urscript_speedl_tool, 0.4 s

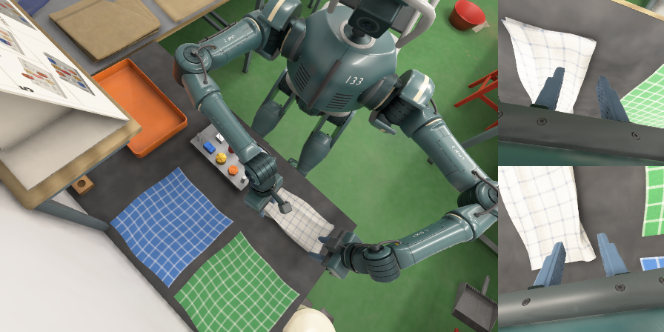R 171 740 161, 27 94 -22, -64 0 -77, 44. L 322 738 44, -27 94 21, -63 -1 -78, 44. Base. Camera 800, 15 92 36, 99 -16 0

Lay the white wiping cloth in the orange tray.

speedl(in_tool([-0.005, -0.001, 0.010, 0.00, 0.00, 0.00]), a=5) # right
rq_move(153) # right
speedl(in_tool([0.004, 0.000, 0.011, 0.01, 0.00, 0.00]), a=5) # left
rq_move(152) # left
set_base([0.000, 0.000, 0.000])
